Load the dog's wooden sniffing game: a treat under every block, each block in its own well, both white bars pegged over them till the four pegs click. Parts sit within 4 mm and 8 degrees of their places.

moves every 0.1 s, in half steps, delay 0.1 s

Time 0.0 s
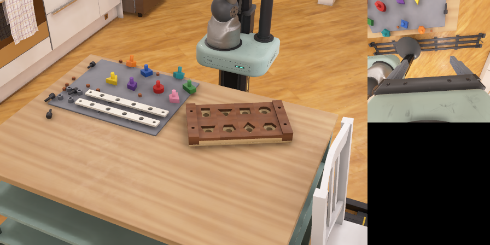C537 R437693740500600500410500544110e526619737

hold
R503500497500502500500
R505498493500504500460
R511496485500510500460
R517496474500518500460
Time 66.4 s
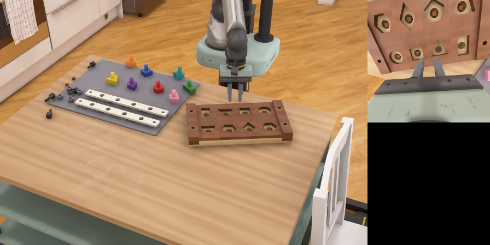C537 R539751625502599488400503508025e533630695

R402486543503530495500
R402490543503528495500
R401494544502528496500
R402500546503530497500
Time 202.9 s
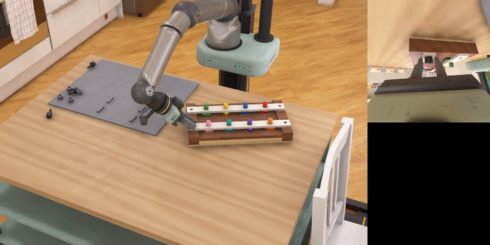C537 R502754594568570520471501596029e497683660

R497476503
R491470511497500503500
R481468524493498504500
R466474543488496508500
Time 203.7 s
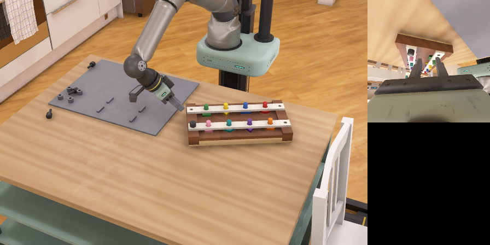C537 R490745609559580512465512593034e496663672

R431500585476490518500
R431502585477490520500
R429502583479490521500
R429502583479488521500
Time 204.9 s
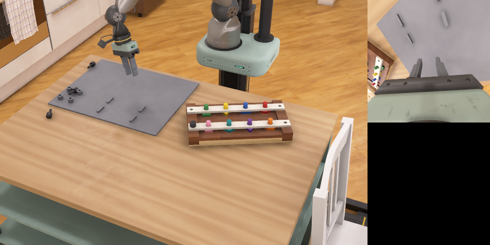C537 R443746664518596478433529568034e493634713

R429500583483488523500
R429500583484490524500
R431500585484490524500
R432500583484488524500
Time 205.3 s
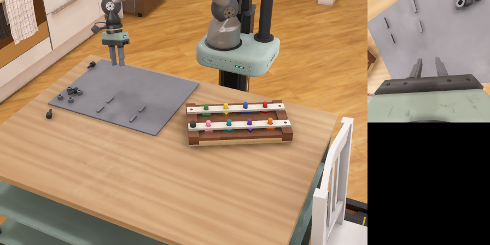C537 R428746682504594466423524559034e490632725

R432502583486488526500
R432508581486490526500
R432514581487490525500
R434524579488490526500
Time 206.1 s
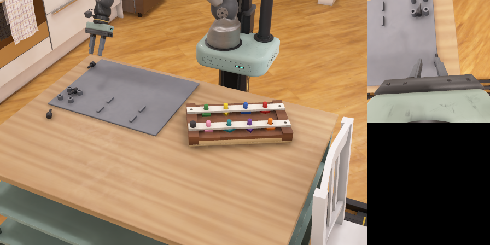C537 R400753715479583448410504543034e478641753

R483512520497498508500
R494504505
hold
R500500500
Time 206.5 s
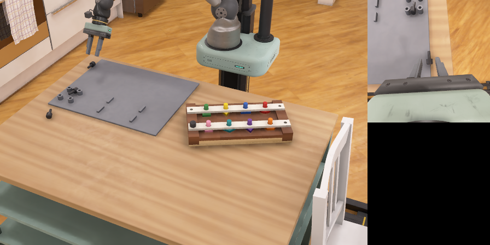C537 R397755719475580446409500541034e475645760

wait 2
R500502500502500499500
R500506500503500497500
R499514498507500496500
R499522498510500496500
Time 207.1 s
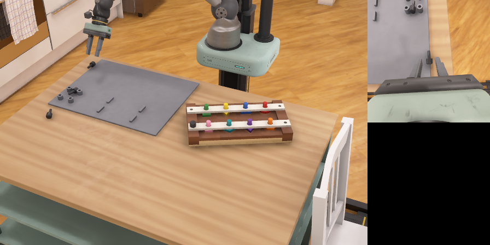C537 R396756719476581447409500541034e475645759

R497528500507500496500
R497530500
R500532500502500499500
R502528499
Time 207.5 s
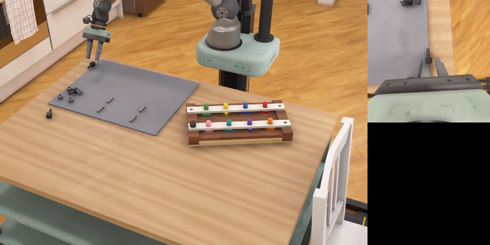C537 R396762719478584451409501541034e471648756

R500520500
R500512500
R500504500
hold
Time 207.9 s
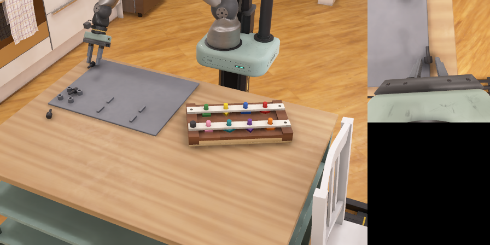C537 R396766719478584451409501541034e469650757

R500500500500500500466
hold
hold
hold
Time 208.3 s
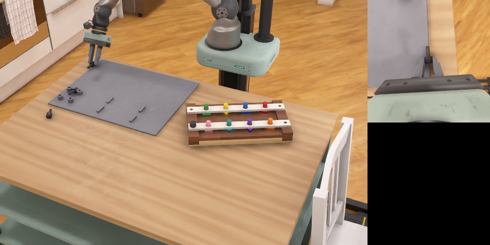C537 R396766719478584451409501541020e469650757

hold
R500498500
R500492500
R503482497
R508472493503500497500
R517460486503502492500
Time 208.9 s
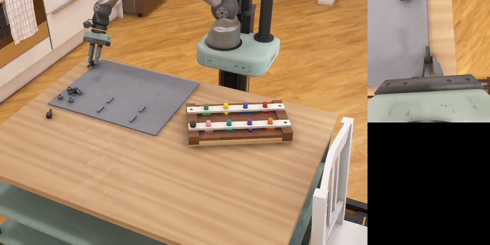C537 R396764719478584451409501541020e470649757

R527448473504504486500
R539440460505506482500
R549438449507508478500
R559442443509510474500
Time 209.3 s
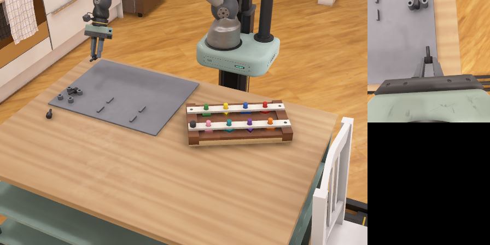C537 R402754713485588454411508544020e477641748

R564450439512512471500
R567464436512512468500
R570478434512512468500
R571490432515512468500
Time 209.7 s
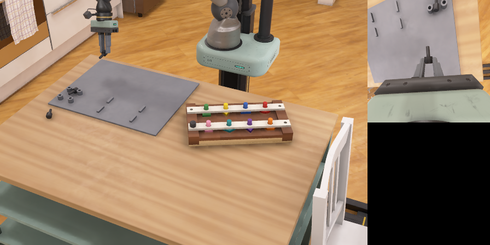C537 R416743700500593462418522553020e487634735

R573496428515512468500
R573498428515514468500
R573500428518514469500
R574500430519514470500
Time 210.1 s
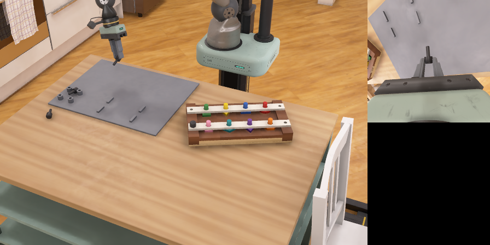C537 R432741685519594472430533564020e490633725

R574500430519514470500
R574498430519514470500
R573498428519512470500
R573498428520512472500
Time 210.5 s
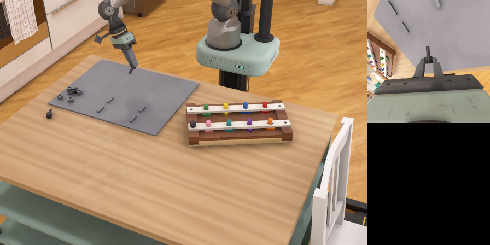C537 R449741670538591483446537576020e491635715

R571498430523512472500
R573496431523512472500
R574496430522512473500
R573496428524512473500
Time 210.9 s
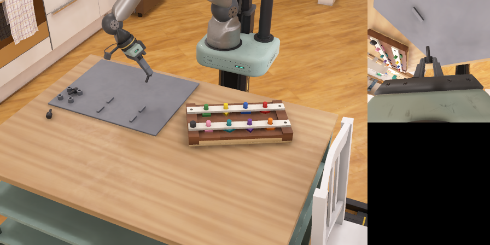C537 R465740654555583494461532586020e490640704

R573498428524510473500
R571498430524510473500
R571498430526510475500
R570502428526508475500
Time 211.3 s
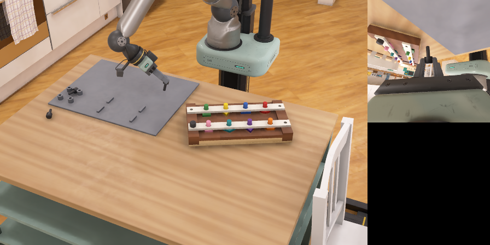C537 R481740639571571504473522594020e489647692

R570506431524508476500
R562510440523508480500
R552514450520506483500
R535518464515504487500
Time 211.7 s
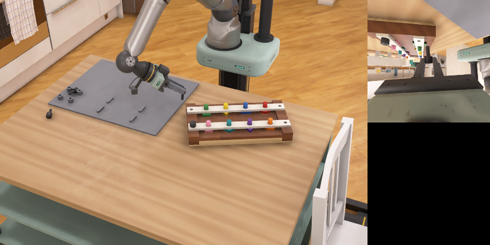C537 R496741624582556512481507598020e489658680

R520520477509502492500
R511516491
R505512496
R500506500
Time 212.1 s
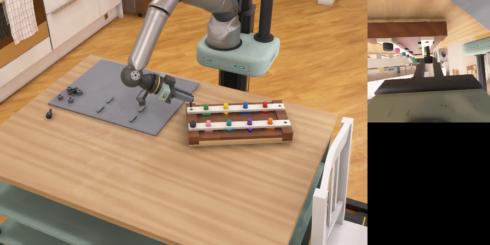C537 R501745619586550515483500599020e489665675

hold
hold
hold
R500500500
R501504502502500499500
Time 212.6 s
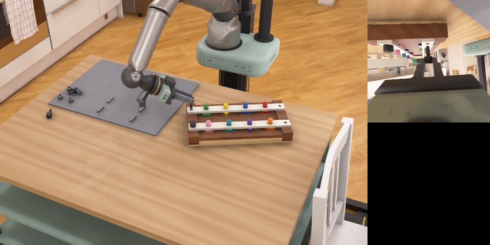C537 R501746619586550514483500599020e489665675

R501506502
R500510500
R500512500
R500512500
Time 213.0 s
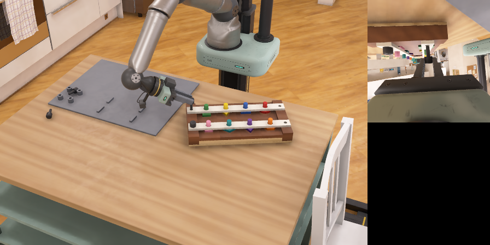C537 R502747619586549515483500599020e488666674

R500510500
R500512500
R500512500
R500512500
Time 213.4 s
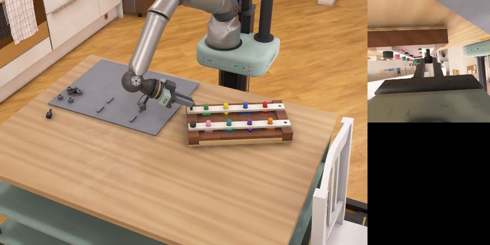C537 R502750619586549515483500599020e488668674

R500512500
hold
hold
hold
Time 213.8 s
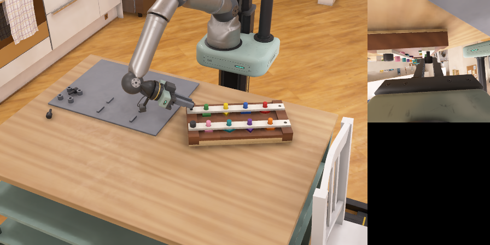C537 R502751619586549515483500599020e488669673

R500508500
R500514500
R500518500
R500522500
R500526500
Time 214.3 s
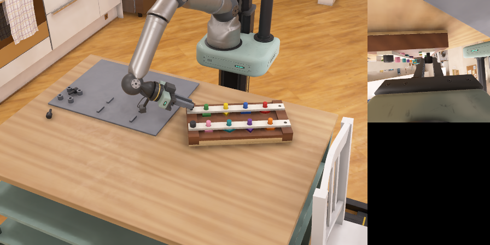C537 R501752619586548515483500599020e487670673

R501530502
R500524500
R500524500
R500528500
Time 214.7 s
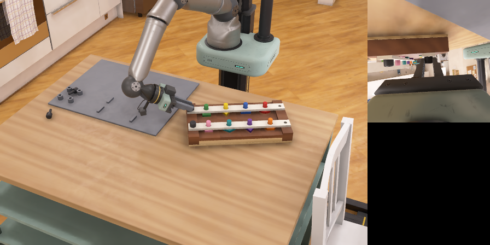C537 R502754619587548515483500599020e487671672

R500528500
R500528500
R500526500
R500518500
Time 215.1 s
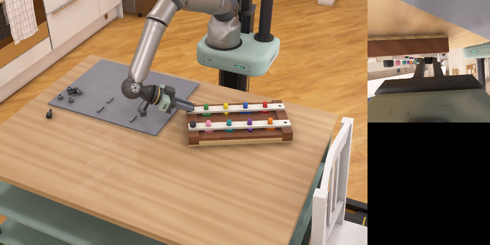C537 R502755619587546515483501599020e486673672

R500510500
R500508500
hold
hold
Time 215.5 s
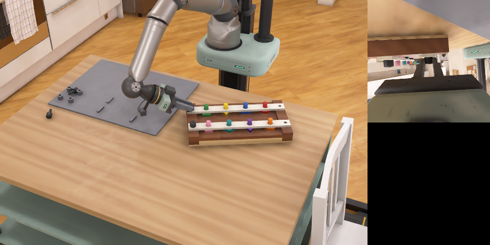C537 R502755619587548515483500599020e487672672

R500504500
R500502500500500500510
hold
hold
R500500500
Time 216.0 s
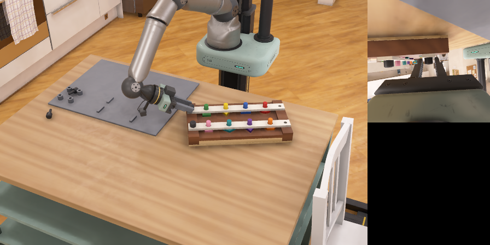C537 R502755619587548515483500599030e486672672

hold
R500496500
R498492501
R496486501498500501500
R488480505497498503500
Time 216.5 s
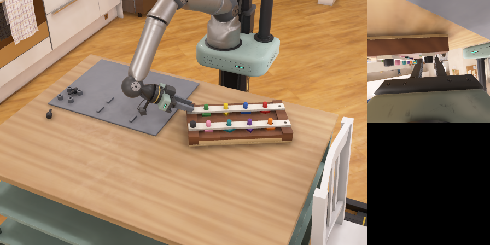C537 R501754619586548515483500599030e487671672

R472476511495498507500
R454478517491496511500
R432482525488492516500
R411490532483490520500
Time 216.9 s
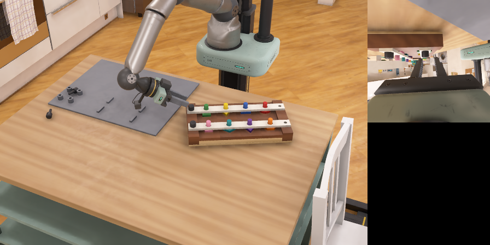C537 R495749621584553514481504598030e486667675

R401496536483490523500
R395498538481488524492
R395502538481486524500
R394504540483486526500
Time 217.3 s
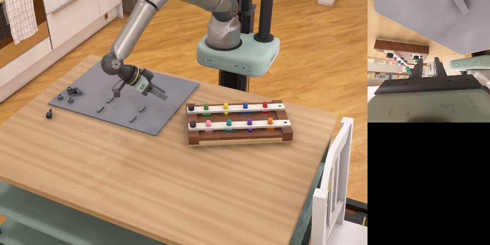C537 R475748629573568512472513595022e483663681

R395506538484486527500
R394504537484484527500
R393504538486484526500
R394504540486484526500
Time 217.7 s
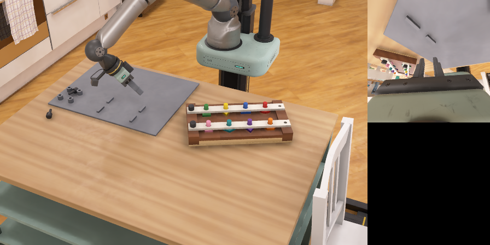C537 R451748637557582510459518589022e478662687

R394504537486482526500
R393504538488482526500
R393506538488482526500
R393506538488482526500
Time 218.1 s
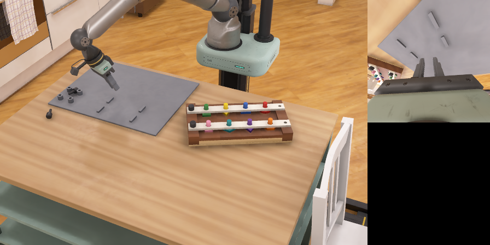C537 R427749645539592507444518581022e473664691

R393506538491482526500
R395510538492482528500
R398518536492482528500
R401520536493482525500
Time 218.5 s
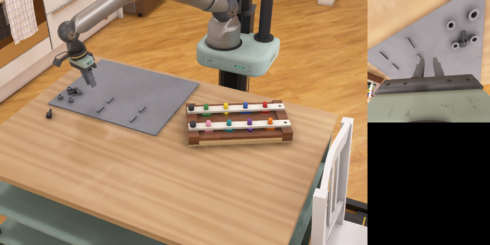C537 R404751653519598504430511571022e467668696

R414522530494484521500
R433518524496488517500
R457512514498492513500
R474508510499496508500
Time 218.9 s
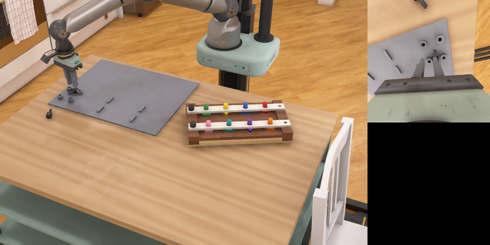C537 R385755660503600500421502562022e462675699

R489502502
hold
R500500500
hold
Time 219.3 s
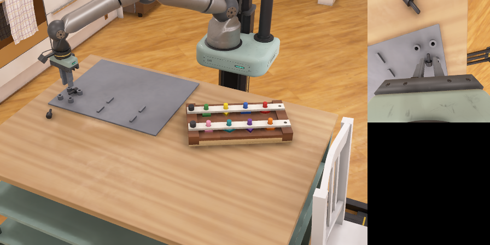C537 R381756661500600500420500560022e461676700

hold
R502506499
R500514497
R500528497
R499536498
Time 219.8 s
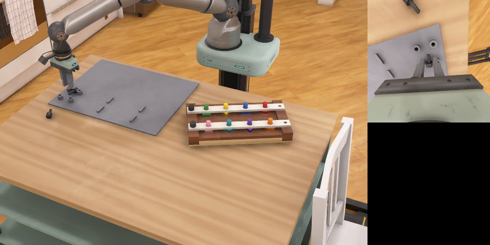C537 R381758661500600500420500560022e461677699

R500538500
R500534500
R502526499
R500516500
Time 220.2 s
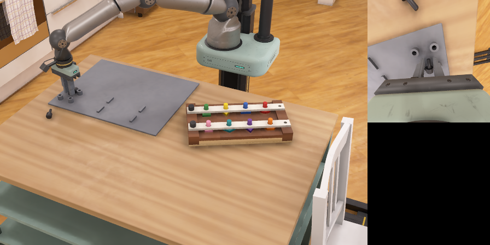C537 R381766661500600500420500560022e459680699

hold
R500500500
R500500500500500500478
R500500500
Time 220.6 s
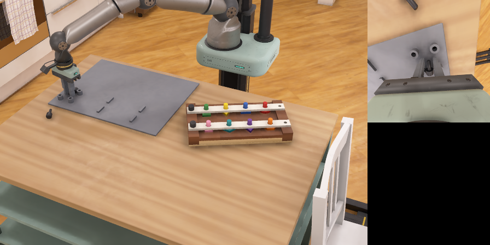C537 R381767661500600500420500560022e459681699

hold
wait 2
R500496500
R500490500
R502482499
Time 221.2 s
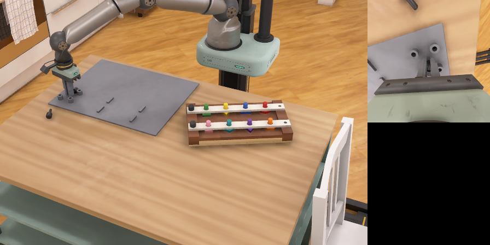C537 R381767661500600500420500560008e459681699

R503474497
R513468494500504500500
R526466488500510500500
R548470476500518500500
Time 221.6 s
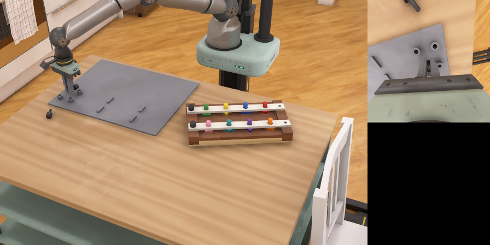C537 R383762660500600500421500561008e461677699

R567478468500524500500
R585484460500530500500
R594492455500534497500
R598500454500534497500
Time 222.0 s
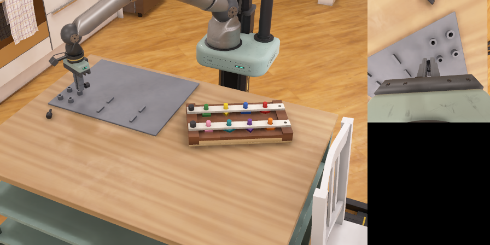C537 R397756654499600500433500574008e470664695

R595510454500534500500
R591518458500534500500
R582526460500530500500
R566530469500524500500
